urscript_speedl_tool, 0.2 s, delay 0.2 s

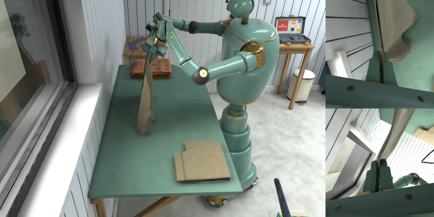R -79 589 1713, -25 39 -89, 77 64 7, 4. L -72 591 1367, -43 89 16, 83 46 -32, 3. Base. Camera 1039, 0 55 83, 100 0 0

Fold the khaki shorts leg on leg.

speedl(in_tool([-0.016, 0.150, -0.001, -0.02, 0.08, -0.24]), a=5) # right
rq_move(241) # right
speedl(in_tool([0.045, 0.138, 0.025, 0.07, -0.09, -0.15]), a=5) # left
rq_move(255) # left
set_base([0.000, 0.000, 0.00])
